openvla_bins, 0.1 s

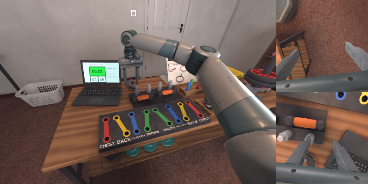R -41 -53 672, 0 81 59, -95 18 -26, 60. L -641 164 238, 0 81 59, -96 16 -21, 128. Base. Head -15 36. Camera 498, 0 -81 -59

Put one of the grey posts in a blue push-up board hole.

134 127 136 128 127 128 120 128 128 128 128 128 128 255 128 128 128 128 128
